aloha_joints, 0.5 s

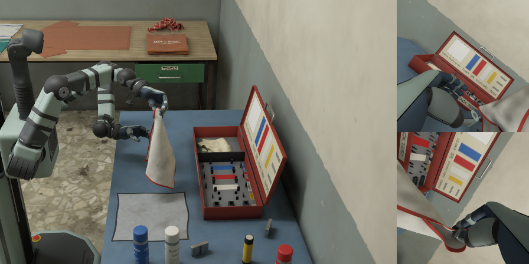R joints 157 -17 34 69 76 -16 -68, 561 -156 327, 16 -91 -38, 99 17 0, 0, tips 12 37 104, 19 42 105, 4 38 105, -10 38 102. L joints 124 15 35 133 -59 81 -6, 492 -25 149, 55 -83 0, -83 -55 0, 40, tips 13 -13 104, 18 -66 105, 4 -65 105, -10 -66 102. Torso joints 554. Base. Camera 556 -1609 1132, 8 85 -52, 100 -8 3
[2.164, 0.262, 0.614, 2.321, -1.036, 1.421, -0.110, 0.49, 0.013, -0.013, 0.104, 0.018, -0.066, 0.105, 0.004, -0.065, 0.105, -0.010, -0.066, 0.102, 2.737, -0.303, 0.597, 1.210, 1.334, -0.281, -1.182, 0.00, 0.012, 0.037, 0.104, 0.019, 0.042, 0.105, 0.004, 0.038, 0.105, -0.010, 0.038, 0.102, 0.554, 0.000, 0.000, 0.000]

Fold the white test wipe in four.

[2.030, -0.031, 0.878, 2.097, -1.037, 1.921, -0.231, 0.50, 0.013, -0.013, 0.105, 0.018, -0.066, 0.105, 0.004, -0.065, 0.105, -0.011, -0.067, 0.102, 2.735, -0.305, 0.594, 1.203, 1.332, -0.282, -1.186, 0.00, 0.016, 0.059, 0.092, 0.016, 0.025, 0.097, 0.004, 0.032, 0.101, -0.011, 0.039, 0.102, 0.554, 0.000, 0.000, 0.000]
